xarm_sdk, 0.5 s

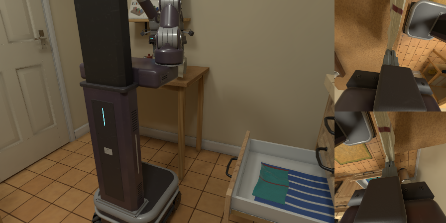R 437 -86 932, 0 -14 -99, 100 0 0, 2. L 438 96 934, 0 0 -100, -100 1 0, 2. Base. Camera -887 -667 1167, 82 43 -38, 46 -89 -2
right.set_servo_cartesian([437.0, -86.1, 931.6, 180.0, 7.9, 90.1])
right.set_gripper_position(18)
left.set_servo_cartesian([438.2, 96.2, 934.1, -179.9, 0.0, -90.4])
left.set_gripper_position(18)
base.move(0.0, 0.0, 0.0)

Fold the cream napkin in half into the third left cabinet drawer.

right.set_servo_cartesian([435.0, -86.6, 932.8, 179.9, 7.9, 90.1])
right.set_gripper_position(16)
left.set_servo_cartesian([436.0, 95.8, 935.3, -179.9, 0.1, -90.4])
left.set_gripper_position(10)
base.move(2.1, -7.2, -7.4)
